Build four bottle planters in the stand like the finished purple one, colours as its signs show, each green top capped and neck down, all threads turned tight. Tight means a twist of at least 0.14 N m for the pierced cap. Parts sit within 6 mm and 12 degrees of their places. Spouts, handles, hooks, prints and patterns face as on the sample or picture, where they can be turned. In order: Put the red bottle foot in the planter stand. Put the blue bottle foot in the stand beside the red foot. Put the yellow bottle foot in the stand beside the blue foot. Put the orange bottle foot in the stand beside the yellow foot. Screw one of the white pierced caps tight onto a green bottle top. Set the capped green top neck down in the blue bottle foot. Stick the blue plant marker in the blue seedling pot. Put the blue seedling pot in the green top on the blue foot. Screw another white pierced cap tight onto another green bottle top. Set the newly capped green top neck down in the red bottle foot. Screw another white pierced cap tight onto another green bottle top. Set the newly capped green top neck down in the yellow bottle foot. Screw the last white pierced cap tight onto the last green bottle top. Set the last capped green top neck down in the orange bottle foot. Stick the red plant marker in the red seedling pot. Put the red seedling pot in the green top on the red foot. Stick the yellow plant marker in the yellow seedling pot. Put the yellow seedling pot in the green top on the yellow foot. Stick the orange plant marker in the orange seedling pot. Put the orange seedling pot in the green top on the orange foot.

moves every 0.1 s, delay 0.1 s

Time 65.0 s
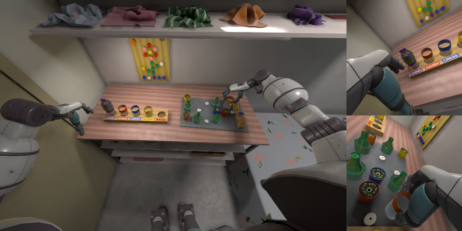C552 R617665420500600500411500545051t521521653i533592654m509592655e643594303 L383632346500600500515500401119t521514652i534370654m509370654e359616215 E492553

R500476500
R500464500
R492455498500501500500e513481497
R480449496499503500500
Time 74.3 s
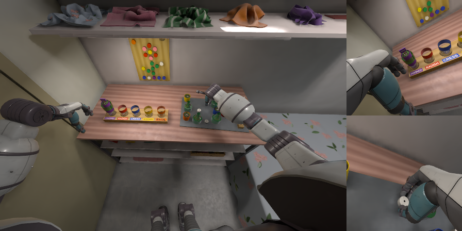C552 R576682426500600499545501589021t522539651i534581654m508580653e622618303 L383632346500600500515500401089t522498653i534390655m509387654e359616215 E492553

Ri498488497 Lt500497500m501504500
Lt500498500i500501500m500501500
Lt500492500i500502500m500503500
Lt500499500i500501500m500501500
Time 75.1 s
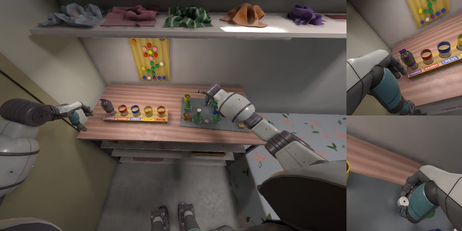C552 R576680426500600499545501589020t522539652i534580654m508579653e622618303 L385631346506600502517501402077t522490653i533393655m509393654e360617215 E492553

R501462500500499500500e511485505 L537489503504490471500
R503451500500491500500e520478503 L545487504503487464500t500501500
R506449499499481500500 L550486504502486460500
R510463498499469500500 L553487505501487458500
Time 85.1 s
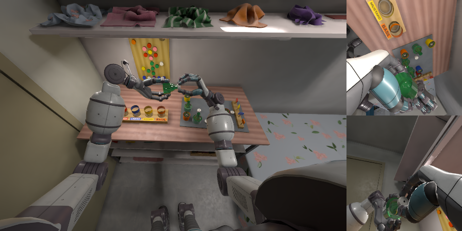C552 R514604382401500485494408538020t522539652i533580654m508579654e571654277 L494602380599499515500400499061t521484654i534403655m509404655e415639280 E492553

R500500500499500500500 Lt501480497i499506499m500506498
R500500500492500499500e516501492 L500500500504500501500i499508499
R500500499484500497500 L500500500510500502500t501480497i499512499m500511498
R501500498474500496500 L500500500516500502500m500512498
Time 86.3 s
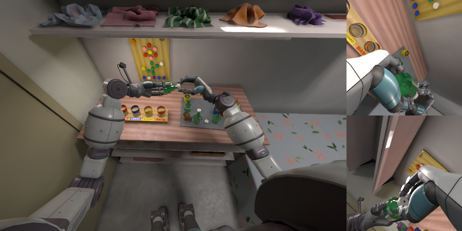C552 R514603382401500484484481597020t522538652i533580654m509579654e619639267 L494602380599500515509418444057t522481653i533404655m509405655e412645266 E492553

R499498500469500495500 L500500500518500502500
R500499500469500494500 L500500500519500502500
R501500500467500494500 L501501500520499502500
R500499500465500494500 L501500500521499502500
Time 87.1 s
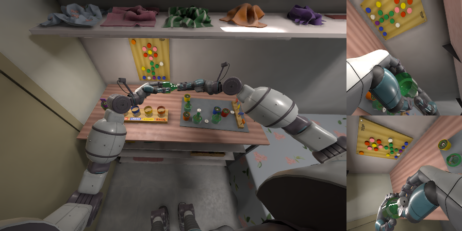C552 R513603382401499485489572569020t522538652i533580654m509579654e649599289 L494601380599501515514464408057t522481653i533404655m509405654e413650252 E492553

R499499501449499492500 L500500500530500504500
R499498501454499493500 L500500500528500503500
R498499502458499493500m500491496 L500500499525500502500e482493497
R498499502460499494500 L499500500523500502500
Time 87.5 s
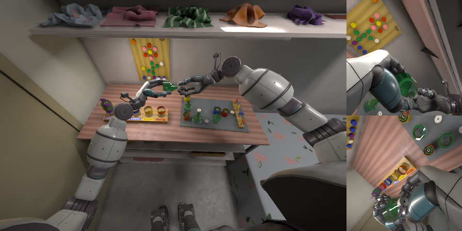C552 R514602382401500486499600506020t521539652i533580654m508579654e643594303 L494602380599501515515505401057t522481653i533404655m509405655e409650247 E492553

R498499501462499494500 L499500500523500503500
R499500501463499495500 L500501500522500503500
R499499501463498495500e480492526 L501500500522500503500
R499500502463499495500 L501499500523500503500e548515501
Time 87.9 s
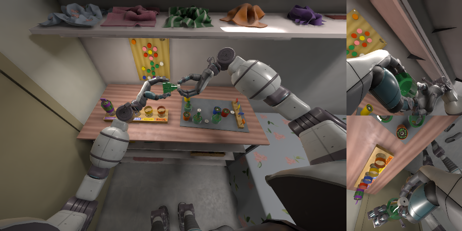C552 R514602382401501486507588453020t521538652i533580654m509579653e635592314 L494602380599500515514537408057t522481653i533404655m509405655e412651246 E492553

R499499502467499496500 L500499500521500503500t499479497e533508504
R498501501472499497500 L499500500517500502500e517503506
R498500500482499498500t509519494 L499500500511500501500
Lt497479497i500510499
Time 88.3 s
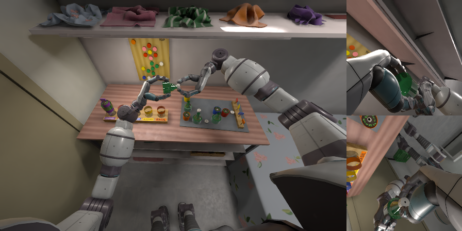C552 R513602383401500485512557419020t517539652i533577654m509581654e627591321 L494602380599500516513561422057t524482653i533404655m509405655e425655247 E492553

R500499499498500500500
R501499499499500500500t512520494i498492497m499488495 L501500499501501501500t495480497
hold
Rt513520494
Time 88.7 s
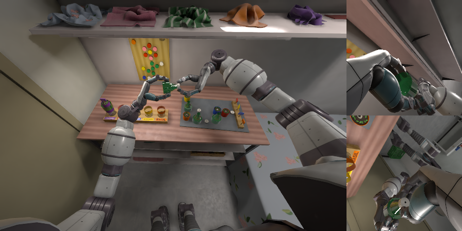C552 R513602383401500485513552415020t516538652i533577653m509581654e626591322 L494601380599499515512564424056t525481653i534404655m509406655e426655247 E492553

L500500500
Rt514520494
R500500500498500500500 Lt494480497
L501500500
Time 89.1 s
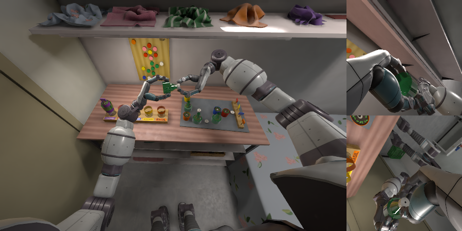C552 R513602383401500485513552416020t517538652i533577653m509581654e626591322 L494601380599499515512564424056t525481653i534404655m508406655e426655247 E492553

Rt514521494 L501500500
hold
Rt507519494i498493498m500486495
hold
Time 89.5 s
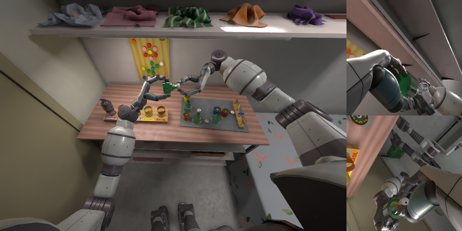C552 R513602383401500485513551415019t525539652i533576653m509581654e626591322 L494601380599499515512564424056t523481653i534404655m509405655e426655247 E492553

R500500500500500500500t503512497i499495499m500491497
Rt501503499i500499499m499498499
R501500500t500499500i500500499m499500500
Ri500501500m499501500
R501500500i500501500
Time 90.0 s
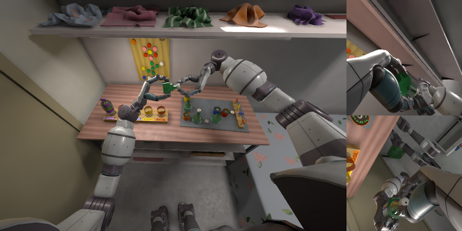C552 R513602383401500485513552415022t524538652i533577653m509583654e626591322 L494601380599499515512564424057t521481653i534404655m509405655e426655247 E492553

Rt501499500i500501500m500500499
Rt501496500i500504500m500503499
Ri500504500m500504499
Ri500504500m500503500
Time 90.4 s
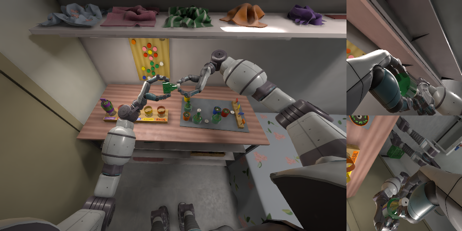C552 R514602383401500485513551415025t525536652i533579653m509585654e626591322 L494601380599499515512564424057t519481653i534404655m509404655e427655247 E492553

R503500501t500499500m500500501
R509500502502500500500i499500500m500498501 Lt502480497
R516501502506501501500i500499500m500498500 L498500500500499501500
R518502502517502503500t499499500 L492501500501498503500e489497499
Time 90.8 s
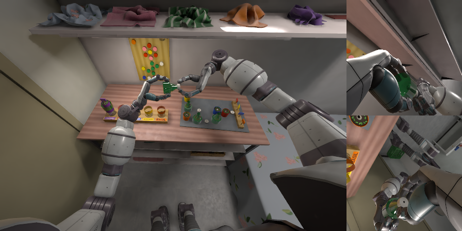C552 R515602383401500485513552416031t525534652i533583653m509587654e627591321 L494602380599500515512565425056t518481653i534405655m509404655e427655247 E492553

R518504501529503506500t498497501i501502501 L484504500504497508500e481495498
R516505500541504508500t497497500i500503501m500501500 L475508502508494516500t503480497e471492499
R514507499547506509500t498497500i500504501 L469513504512491525500e463489498
R514507499550507509500 L464518506516487533500e454486496
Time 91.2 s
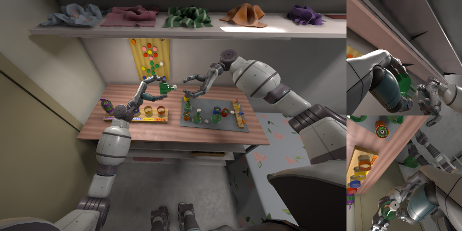C552 R522604384401497488505580440033t523531653i533584654m509586654e637590313 L488604381597510520508570429057t519481653i534405655m509404655e419654247 E492553

R514506499550508508500t499499501 L460520507519486538500e451482494
R514507499549508507500 L459524508519486541500
R513506499548509507500 L460524509516489541500
R513507499545509506500 L461525510507494538500
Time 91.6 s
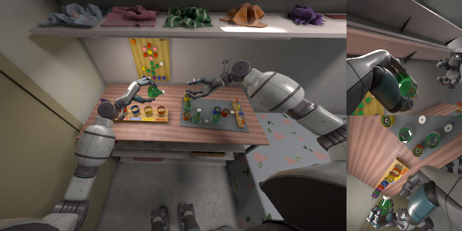C552 R527606384401492493491599506037t522529653i533586654m509586654e651590293 L472614384576548545480582447057t520481653i534404655m509405655e401647244 E492553

R512507499542509505500e517502460 L461524512498498535500
R511505500539509505500e510508465 L462521514489501532500t503480497m500511497
R510506501537509505500 L463522514482503528500
R509507500535509505500 L465522514478504525500
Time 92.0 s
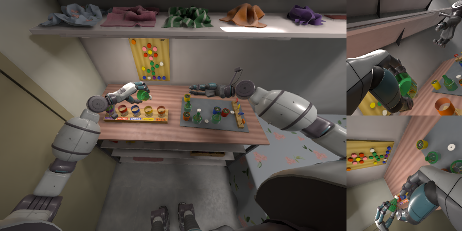C552 R532608385401488497489577563036t522530654i533586654m509586654e658592277 L455625389542577548444563447057t521481653i534404655m509405655e380633250 E492553

R509506500532509504500 L471517512480504521500
R509506500529509503500 L477513510484504517500
R508506500527508503500e450571461 L481512508486503514500
R509506500527507503500e446565466 L483511507487503512500
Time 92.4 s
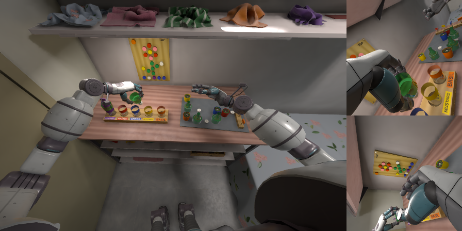C552 R536610384401484502495540592036t522530654i533586654m509586654e649615261 L441634393517596523427528438057t522482653i534404655m509405655e372618265 E492553

R513507501528507500500e442558470 L486509507489502510500
R518509501528508497500e435555473 L489508506491502509500
R522510501527507495500e436547479 L491506505492502508500
R534516500518504486500e482513489 L494504502
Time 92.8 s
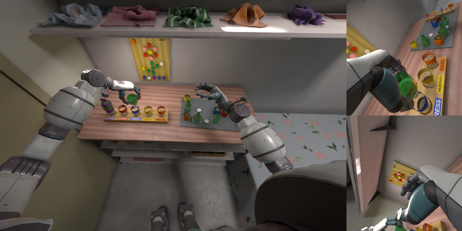C552 R541613385401484505504501600036t522530654i533586654m509586654e627638249 L434638395503600507422506438057t522482653i534404655m509405655e372612276 E492553

R549520502507501476500 L497501501498500502500
R560520503498500469500e558458500
R561523503493501467500e549461500
R558524503492502466500e549455501
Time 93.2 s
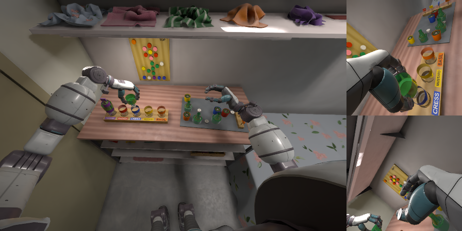C552 R559621386401512506504485599036t522530654i533586654m509586654e632634246 L432639396499600502421500438057t522482653i534404655m509405655e373610279 E492553

R556522504492502465500e556441504
R556522504492503465500
R556524503492504465500
R555525503492505465500
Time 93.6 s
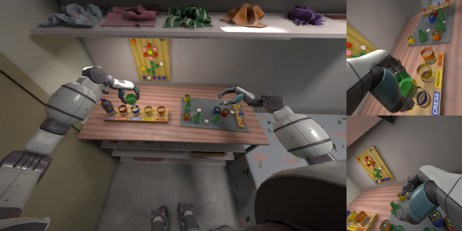C552 R583633387418557505503495600036t522530654i533586654m509586654e653613247 L432639396498600502421500438057t522482653i534404655m509405655e373610279 E492553

R554524503493505465500
R553525503494505465500
R552526503495505465500
R547524504496506468500
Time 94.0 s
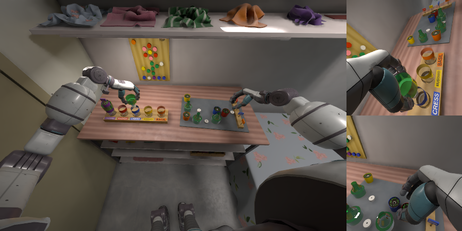C552 R607645388455589502509502600036t522530654i533586654m509586654e666590252 L432639396498600502421500438057t522482653i534404655m509405655e373610279 E492553

R541521503497505472500
R532517502498504478500 Li498510498m500510497
R523513501499503484500
R511508500499501491500 L500500500
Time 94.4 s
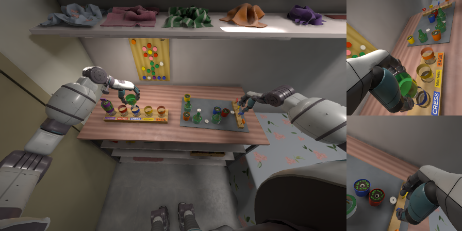C552 R627654389492600500516501599036t522530654i533586654m509586654e667584256 L432639395498600502421500438057t522482653i534404655m509405654e373610279 E492553

R502503500499500496500
R499500501500500499500
hold
hold
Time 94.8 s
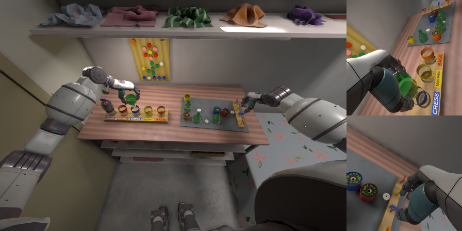C552 R630656390500600499518501598036t522530654i533586654m509586654e667585258 L432639396498600502421500438056t522482653i534405654m509405654e373610279 E492553

hold
R499507499t500504500i500498501m500498501 L500505500t501482498i498508499m500508498
R499513499500499500500t500506500i500497501m500496501 L500511500t501486498i499506499m500506498
R499519500i500496500m500496500 L500517499t500489499i499505500m501505499
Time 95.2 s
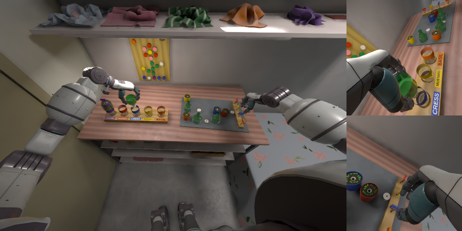C552 R630657390500600499518501598034t522531654i533585655m509586655e667586258 L432641396498600502421500438057t522482653i533404654m509405654e373610279 E492553

R499520501500499500500t500505500i500494500m500494500 L500519500t500492499i499504499m501504499
R500521500t500502499i500497499m500498499 L500522500t500493500i499504500
R500520500t500503499i500497499m500498499 L500523500t500494500i499504500m500503500
R500516500t499501500i500498500m500498500 L500521499i499503500
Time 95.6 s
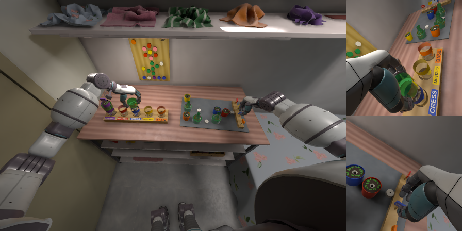C552 R630666389500600499516501599023t522537653i533580654m509580654e664591257 L432649395498600502421500438059t522483653i534404655m509405654e374613277 E492553

R500511500t500502500i500499500m500499500 L500517500t500494500
R500505500i500499500m500499500 L500513500i499502499m500503499
Rt499500500m500499500 L500510500
Rt500501500 Lt500494499
